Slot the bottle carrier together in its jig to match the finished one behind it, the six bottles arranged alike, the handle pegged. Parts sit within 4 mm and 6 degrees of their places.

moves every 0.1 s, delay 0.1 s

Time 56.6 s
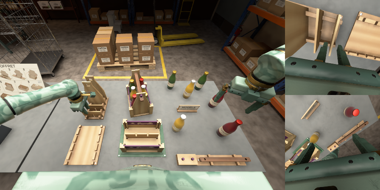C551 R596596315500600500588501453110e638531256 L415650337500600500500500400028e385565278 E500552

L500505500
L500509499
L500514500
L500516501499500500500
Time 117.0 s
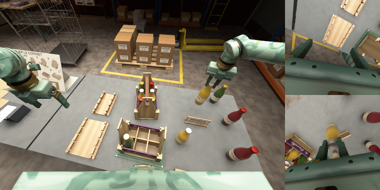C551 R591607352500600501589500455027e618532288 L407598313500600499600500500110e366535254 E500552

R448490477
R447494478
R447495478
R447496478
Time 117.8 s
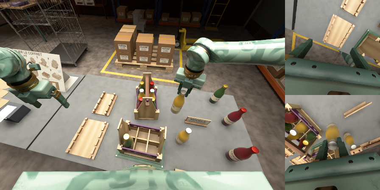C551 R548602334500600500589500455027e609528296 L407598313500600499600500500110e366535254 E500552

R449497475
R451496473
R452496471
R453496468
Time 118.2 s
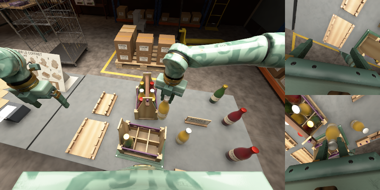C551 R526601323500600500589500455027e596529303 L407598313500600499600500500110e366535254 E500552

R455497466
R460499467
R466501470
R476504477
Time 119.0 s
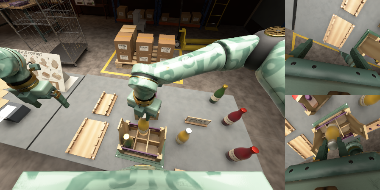C551 R502603303499600500589500455027e574532310 L407598313500600499600500500110e367535254 E500552

hold
R500498499
R500499499
R500505499499500500500
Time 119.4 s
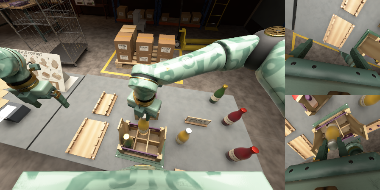C551 R503603303499600500589501455027e574532310 L407598313500600499600500500110e367535254 E500552

R500512499
R500520499
R500526499
R500529499
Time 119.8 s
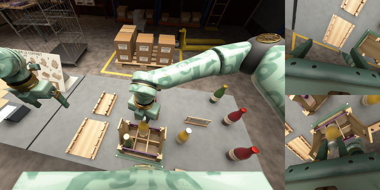C551 R502610303499600500589501455027e573535311 L407598313500600499600500500110e367535254 E500552

R501530499
R501530499
R500526499
R500519499
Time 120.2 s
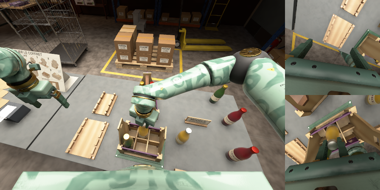C551 R502622303499600500589501455027e572544310 L407598313500600499600500500110e367535254 E500552

R500512499
R500506499
hold
hold
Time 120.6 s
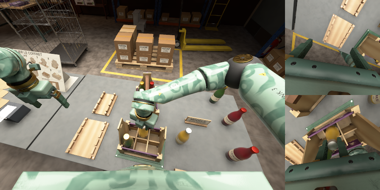C551 R502629303499600499589500455027e570548310 L407598313500600499600500500110e366535254 E500552

R500500500500500500514
hold
hold
R501500499
hold
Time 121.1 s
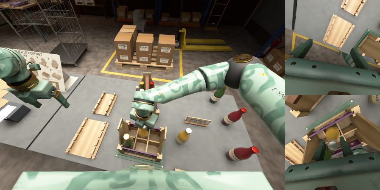C551 R502629303499600499589500455041e570548310 L407598313500600499600500500110e367535254 E500552

hold
hold
R501493504500500500511
R505488508500501501500
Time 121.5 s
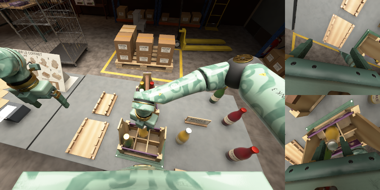C551 R502629303499600499589500455041e571548310 L407598313500600499600500500110e367535254 E500552

R516488513500503501500
R529492517500504500500
R541495518500505500500
R550497515500506500500
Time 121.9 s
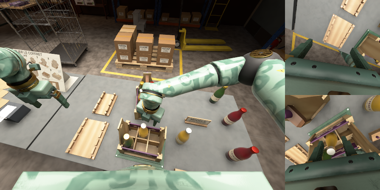C551 R511624310498600500587501451052e578544309 L407598313500600499600500500110e367535254 E500552

R555498512500506499500
R556498510500506499500
R555499507500506500500
R555499507500506500500
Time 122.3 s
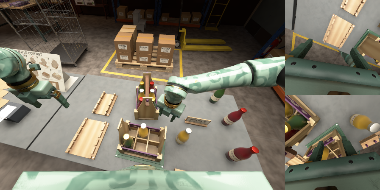C551 R534624315499600500583501444052e598541303 L407598313500600499600500500110e366535254 E500552

R556499506500506499500
R556499506500506499500
R556499506500506499500
R556499505499506500500
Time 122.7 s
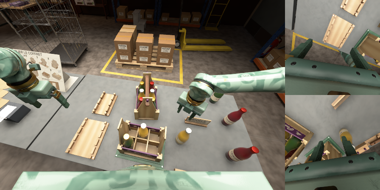C551 R558623318499600500577501436052e616538290 L407598313500600499600500500110e366535254 E500552

R556499506500506500500
R556499506500506499500
R556499505500506499500
R556499505500506499500
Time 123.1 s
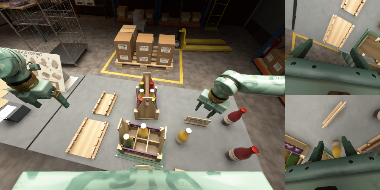C551 R582623321499600500571501430052e628537276 L407598313500600499600500500110e366535254 E500552

R556499506500506499500
R555499506500506499500
R556499507500506500500
R555499507500506500500
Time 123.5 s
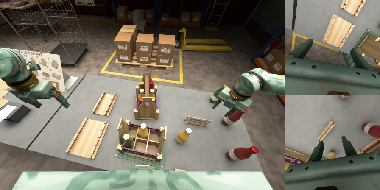C551 R606623324499600501565501424052e634537265 L407598313500600499600500500110e366535254 E500552

R555499507500506499500
R555499507500506499500
R551501507500505499500
R545503507501504499500
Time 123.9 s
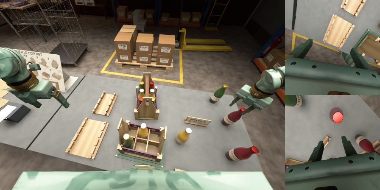C551 R627623327499600500559501419052e636537261 L407598313500600499600500500110e366535254 E500552

R532506506
R520508504500501499500
R509505502500501499500
hold
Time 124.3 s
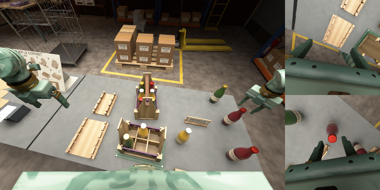C551 R642626329499600500555501417052e635539263 L407598313500600499600500500110e366535254 E500552

hold
hold
R500508500
R500516500
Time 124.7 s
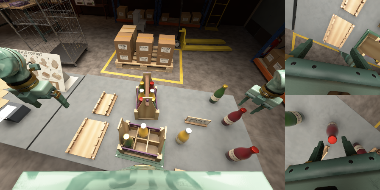C551 R642626329500600501555501417052e635539263 L407598313500600499600500500110e366535254 E500552

R500518500
R500514500
R500508500
hold
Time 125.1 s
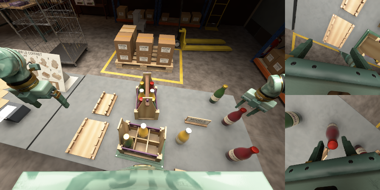C551 R642633329500600501555501417052e634542266 L407598313500600499600500500110e366535254 E500552

R500500499
R500500499500500500460
R500500499500500500460
R500499500500500500460
R500499500500500500490
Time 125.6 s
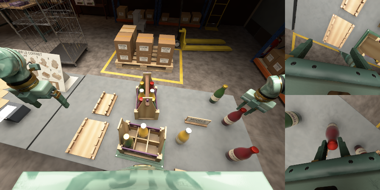C551 R642633329500600501555501417027e634542266 L407598313500600499600500500110e366535254 E500552

R500499500500500500490
R500499500500500500490
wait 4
R499491499
R496481499
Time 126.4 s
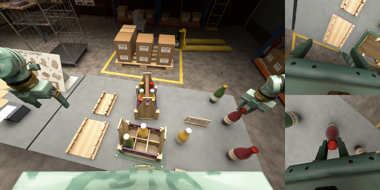C551 R642633329500600501555501417027e633542266 L407598313500600499600500500110e366535254 E500552

R488470498
R477464497e506483487
R466463495
R457467494
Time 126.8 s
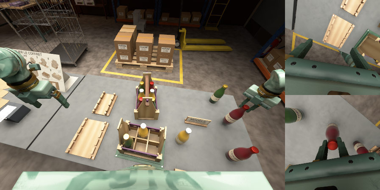C551 R637623328500600500555500417027e635538262 L407598313500600499600500500110e366535254 E500552

R452473493
R450475493
R448478493
R448479493
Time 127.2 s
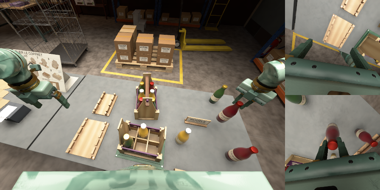C551 R618611326501600501555500417027e637535258 L407599313500600499600500500110e366535254 E500552

R447481492
R447482492
R447484492500500501500e491490520 Le499500500
R446484492
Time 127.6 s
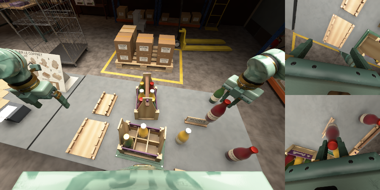C551 R596604322500600501555500417027e635532262 L407599313500600499600500500110e366535254 E500552

R446484492
R447484493
R446484493
R447485492
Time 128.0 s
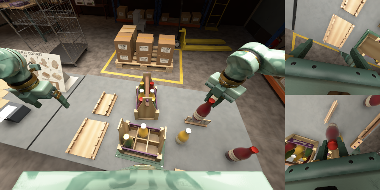C551 R574597319500600501555501417027e629528273 L407598313500600499600500500110e366534254 E500552

R446485492
R447485492
R447484492e465489532
R447484492e460488531
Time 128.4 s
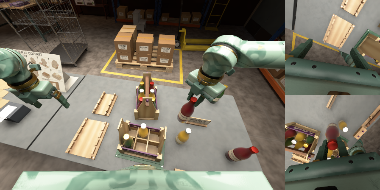C551 R551592316500600500555501417027e618525287 L407598313500600499600500500110e366534254 E500552

R447484493
R447483493
R447483492
R447483492
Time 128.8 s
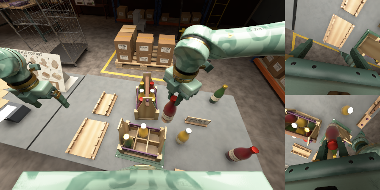C551 R529585312499600500555500417027e601520300 L407598313500600499600500500110e367534254 E500552

R447485493
R447489493
R450498493
R455509493
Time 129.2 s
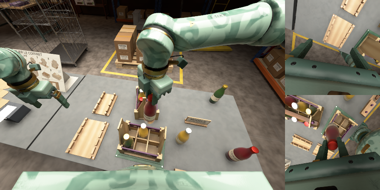C551 R507580309499600500555500417027e580517307 L407598313500600499600500500110e367534254 E500552

R463523495
R472534497
R483540498
R491540498
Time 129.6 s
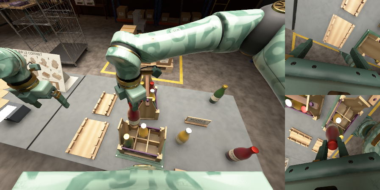C551 R491589306499600500555500417027e563523310 L407598313500600499600500500110e367534254 E500552

R497532499
R499521499
R500510500
hold
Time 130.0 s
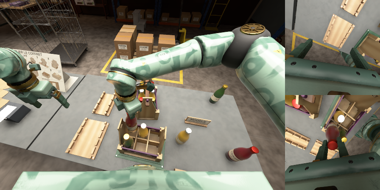C551 R488603306499600500555501417027e560531311 L407598313500600499600500500110e367534254 E500552

hold
hold
R497504500
R494510500
R495518500
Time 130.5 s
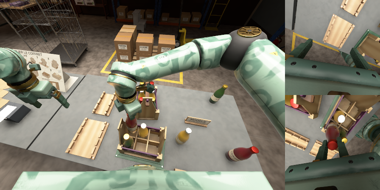C551 R488605306499600500555500417027e559533311 L407598313500600499600500500110e366534254 E500552

R499525500
R501530499
R501531499
R500531499
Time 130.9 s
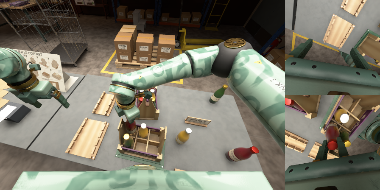C551 R486615306499600500555501417027e557539311 L407598313500600499600500500110e367534254 E500552

R500528499
R500520499
R501513499
R501506499
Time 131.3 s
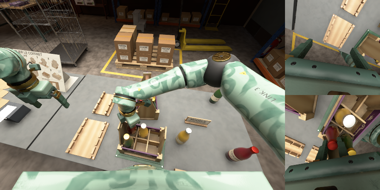C551 R486628306499600500555501416027e555547310 L407598313500600499600500500110e367534254 E500552

hold
hold
hold
R500501500500500500514
hold
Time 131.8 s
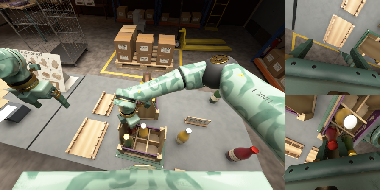C551 R486629306499600499555500416027e555548310 L407598313500600499600500500110e367534254 E500552

hold
hold
hold
hold
R503491500500500500511e504497501
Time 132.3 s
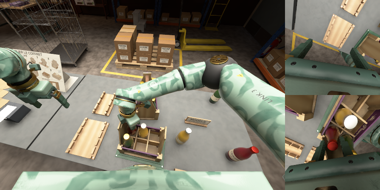C551 R486630306499600499555500416041e555548310 L407598313500600499600500500110e367534254 E500552

R507482501e509491502
R518478503e520485503
R531479506e532483503
R544484510e543486500
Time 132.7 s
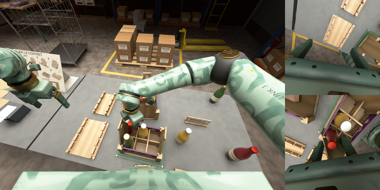C551 R492623307498600500555501417052e560545311 L407598313500600499600500500110e367534254 E500552

R552489512
R555493514
R555497515
R554499517
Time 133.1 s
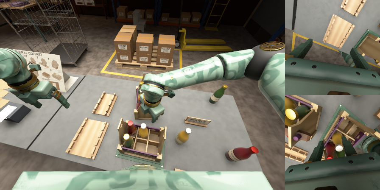C551 R513619313498600500555501417052e580539309 L407598313500600499600500500110e366534254 E500552

R554500518500500499500
R553500520501500498500
R553499521501499497500
R553499523502497496500
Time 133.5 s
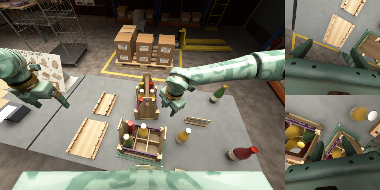C551 R536619322500600501555501417052e598536303 L407598313500600499600500500110e366534254 E500552

R553500525503497496500
R552500526503497496500
R551500525503497495500
R551499526503496495500
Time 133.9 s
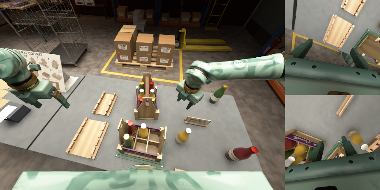C551 R558619333505600505559501420052e610533295 L407598313500600499600500500110e366534254 E500552

R551499527504496495500
R551499528504496495500
R551499528504496495500
R551499528504496495500
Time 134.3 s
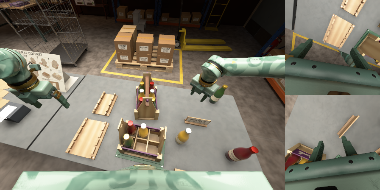C551 R580618345511599511564501423052e616532290 L407598313500600499600500500110e366534254 E500552

R551499527505496495500
R550499527505496495500
R551499527505496495500
R551499527505496495500
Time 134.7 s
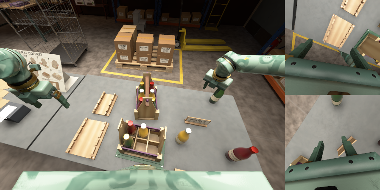C551 R601618356517597517569501427052e619533287 L407598313500600499600500500110e366534254 E500552

R551500526505496495500
R551502526504497495500
R551504525504497496500
R545507523504497497500
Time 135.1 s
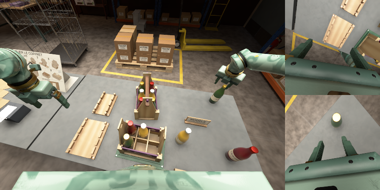C551 R624619368522595524572501431052e619536288 L407598313500600499600500500110e366534254 E500552

R539511519504497497500
R526514513
R514515507
R504509504501500499500
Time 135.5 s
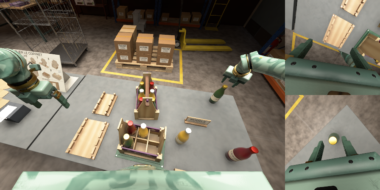C551 R638623374523593528575501434052e613545292 L407598313500600499600500500110e366534254 E500552

R500503502
hold
hold
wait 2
R499500500
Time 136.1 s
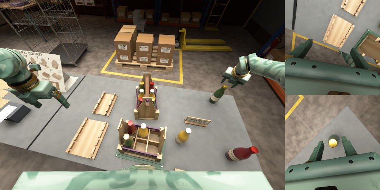C551 R639626375524593528575501433052e611548293 L407598313500600499600500500110e366534254 E500552

R499500501
hold
hold
hold
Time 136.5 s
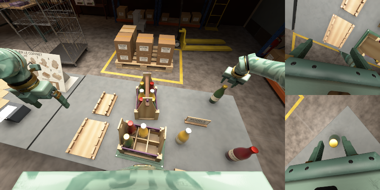C551 R639626375524593529575501434052e611548294 L407598313500600499600500500110e366534254 E500552

R500507499
R501515499
R500518499
R500515500
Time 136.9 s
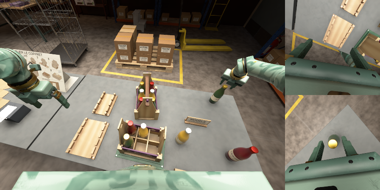C551 R639630375524593528575501433052e609551294 L407598313500600499600500500110e366534254 E500552

R500508500
R500503499
hold
R500499500501500500460
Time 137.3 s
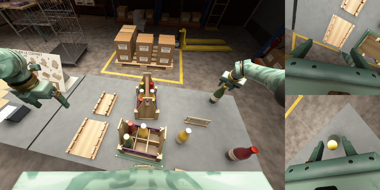C551 R639633375524593528575501433052e607554295 L407598313500600499600500500110e367534254 E500552

R500499500501500500460
R500499500500500500469
hold
hold
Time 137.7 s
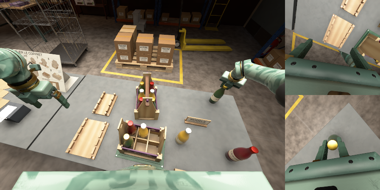C551 R639633375524593529575501433027e607554295 L407598313500600499600500500110e366534254 E500552

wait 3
R501499499
hold
hold
R500499499
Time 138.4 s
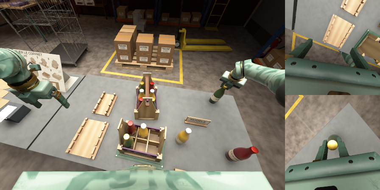C551 R639633375524593529575502433027e607554295 L407598313500600499600500500110e366534254 E500552

hold
R500498499
R500490499
R498481497
